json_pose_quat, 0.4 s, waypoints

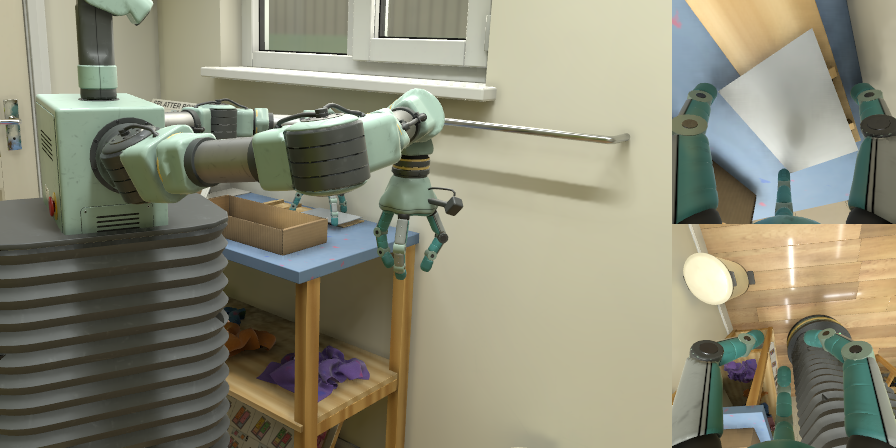R 423 -392 125, -1 0 -100, -97 26 1, 52, tips 0 -35 147, 30 17 147, -29 17 147. L 643 318 21, -2 -1 -100, 93 37 -2, 142, tips 0 86 145, 75 -43 145, -74 -43 144. Base. Camera -206 -1296 483, 47 85 -26, 88 -48 2
{"right": {"position": [0.423, -0.392, 0.125], "rotation": [0.003, 0.609, -0.793, -0.001], "gripper": 0.052, "thumb": [0.000, -0.035, 0.147], "index": [0.030, 0.017, 0.147], "middle": [-0.029, 0.017, 0.147]}, "left": {"position": [0.643, 0.318, 0.021], "rotation": [0.005, -0.559, -0.829, 0.007], "gripper": 0.142, "thumb": [0.000, 0.086, 0.145], "index": [0.075, -0.043, 0.145], "middle": [-0.074, -0.043, 0.144]}, "base": [0.000, 0.000, 0.000]}

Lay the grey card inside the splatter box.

{"right": {"position": [0.424, -0.392, 0.124], "index": [0.029, 0.017, 0.147]}, "left": {"position": [0.643, 0.318, 0.019], "gripper": 0.130, "thumb": [0.000, 0.072, 0.147], "index": [0.062, -0.036, 0.147], "middle": [-0.064, -0.036, 0.147]}}
